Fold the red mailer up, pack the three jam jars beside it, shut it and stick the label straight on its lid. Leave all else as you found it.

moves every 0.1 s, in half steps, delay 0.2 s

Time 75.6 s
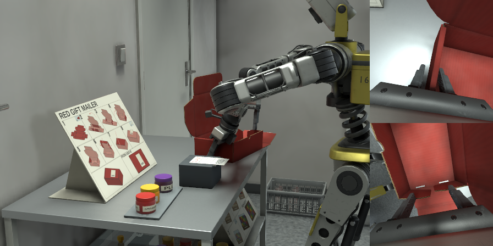C512 R558621775492599489416500555083e625551813 L522636725460587527556499583032e529568643

R499474498501518496500
R497470495505540495500e492476498 L498512500
R502482492508562492500e485478494
R506490493509570488500e480484491
R506492493507572487500e476492488
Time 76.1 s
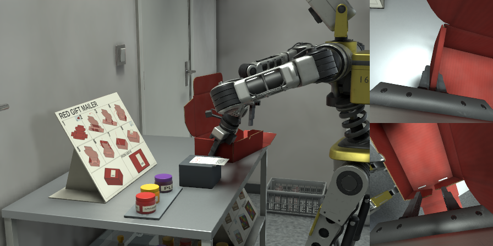C512 R558616774494600494435501576050e623547812 L522635725459587528556500583009e529567643

R505496495505574489500e483494492
R508500494503574495500
R510504494503574497500
R510504494500576498500
R510506494498576500500
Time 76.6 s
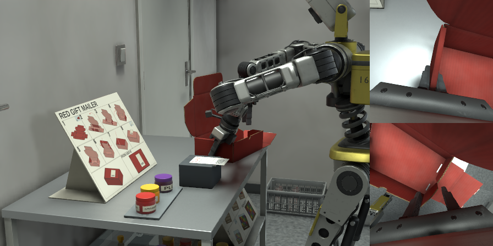C512 R560615772499600500490500600050e620546810 L522636725459587527556500583009e529568643

R509510496500572500500e507504504
R507524498500558500500e502508500
R503542495500542500500e497518497
R497556489500522500500e486528490
R487554476e475526484
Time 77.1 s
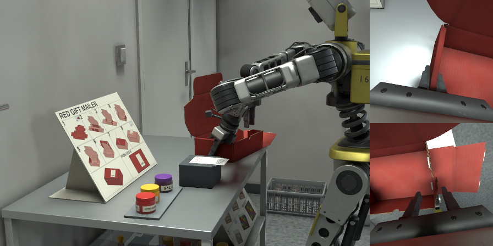C512 R563619771500600500550500586050e621548811 L522636725459587527556500583009e529567643

R482534455
R480512436
R488502429
R497500434
R504500448
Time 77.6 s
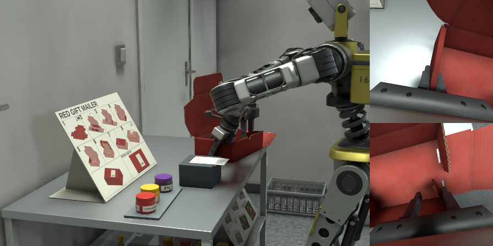C512 R559627760500600501555500583050e613553806 L522636725459587527556500583009e529567643

R508502465
R506502483
R502496499
R498476524
R498454551e528464527
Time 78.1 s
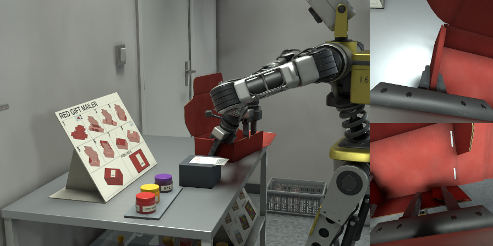C512 R560627750500600501555500583050e607555801 L522636725459587527556500583009e529567643

R505448575498500500500
R514454588496500501500
R519474591493500504500
R522496590488500507500
R525506586486500509500
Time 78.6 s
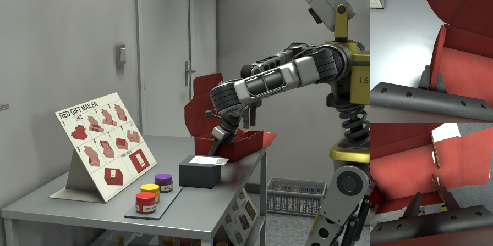C512 R563616769498600497555503583050e622548812 L522636725459587528556500583009e529568643

R525506586486500509500
R523504586486500509500e578502519
R522504579487500509500e567498514
R515502551492500506500
hold
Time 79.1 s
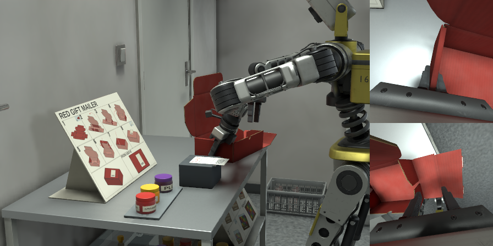C512 R569617790490598485554518582050e641549818 L522636725459587528556500583009e529567643

hold
hold
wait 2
R498502500
R498504500
hold
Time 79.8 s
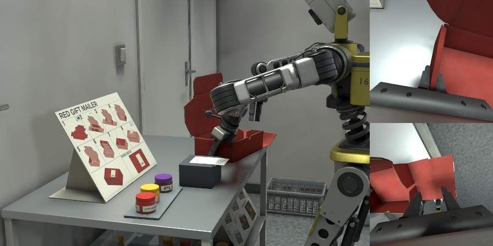C512 R571617794488598483554521582050e646549819 L522636725459587528556500583009e529568642

hold
hold
R518518535490502506460
R537536570481502512460
R547546587478502515462
R542546580478500515500
